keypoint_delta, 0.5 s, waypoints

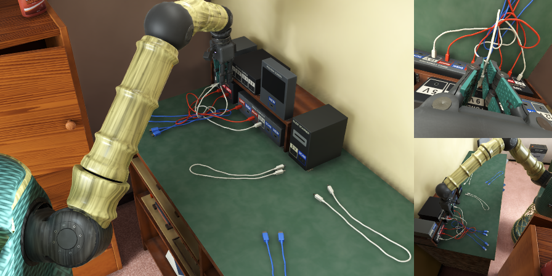R 36 880 1457, 6 100 3, -49 0 87, 10. Base. Camera 1862, -2 62 78, 100 3 0

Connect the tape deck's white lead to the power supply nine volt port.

R508503504495499510505499492 B500500500
